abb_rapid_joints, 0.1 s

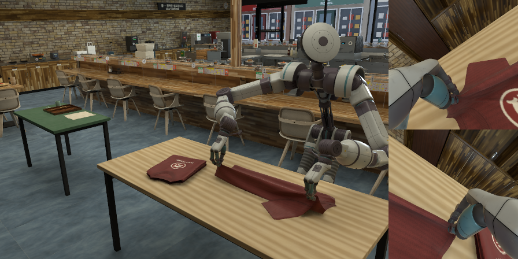R joints 86 58 -78 105 41 -58 58, 759 -288 100, 0 0 -100, 100 -1 0, 0, tips 22 46 153, 29 64 155, 4 58 153. L joints 49 37 -19 103 29 -77 23, 764 310 99, 1 0 -100, -100 1 -1, 0, tips 21 -46 154, 30 -64 155, 6 -62 154. Torso joints 449. Base. Camera 2152 931 909, -67 -68 -30, -71 71 -4
T_ROB_R: MoveAbsJ [86.4,58.3,-77.5,104.9,40.6,-57.9,58.3], vmax, fine, tool0;
T_ROB_R: g_MoveTo 0.0;
T_ROB_R: Set_thumb [21.7,46.5,153.2];
T_ROB_R: Set_index [29.3,64.0,154.6];
T_ROB_R: Set_middle [3.9,58.1,153.3];
T_ROB_L: MoveAbsJ [49.3,36.5,-18.8,103.4,29.1,-76.7,22.9], vmax, fine, tool0;
T_ROB_L: g_MoveTo 0.0;
T_ROB_L: Set_thumb [20.6,-45.8,154.0];
T_ROB_L: Set_index [30.1,-63.6,155.2];
T_ROB_L: Set_middle [6.2,-62.2,153.8];
Set_torso [449.4];
Set_base [0.0,0.0,0.0];

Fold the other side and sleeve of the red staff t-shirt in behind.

T_ROB_R: MoveAbsJ [86.7,59.0,-77.7,106.4,40.9,-58.8,58.5], vmax, fine, tool0;
T_ROB_R: g_MoveTo 0.5;
T_ROB_R: Set_thumb [26.6,83.8,135.7];
T_ROB_R: Set_index [28.9,40.0,142.7];
T_ROB_R: Set_middle [6.6,48.3,147.5];
T_ROB_L: MoveAbsJ [48.6,37.1,-18.3,105.0,29.6,-77.8,23.3], vmax, fine, tool0;
T_ROB_L: g_MoveTo 0.2;
T_ROB_L: Set_thumb [25.9,-86.3,135.3];
T_ROB_L: Set_index [28.1,-37.2,142.6];
T_ROB_L: Set_middle [6.8,-52.0,148.3];
Set_base [0.1,0.0,0.0];
